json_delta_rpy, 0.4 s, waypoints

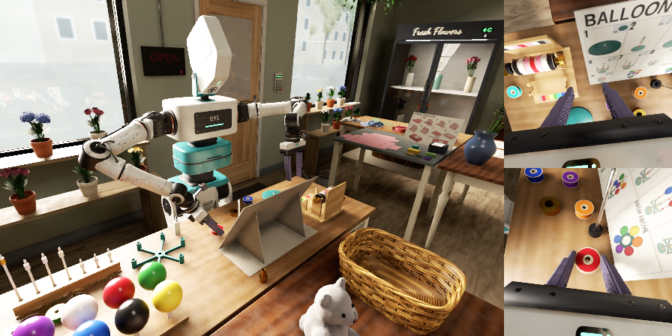R 364 -144 43, 12 59 -80, 98 -19 0, 54. L 454 229 218, 15 0 -99, 0 -100 0, 63. Base. Camera 1174 -702 733, -68 63 -38, 67 74 3

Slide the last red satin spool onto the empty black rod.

{"right": {"position": {"x": 18.2, "y": 53.3, "z": 151.8}, "rotation": {"roll": 0.6, "pitch": 0.1, "yaw": 8.7}, "grip": 0.37}, "left": {"position": {"x": 0.1, "y": 0.1, "z": -0.2}}}
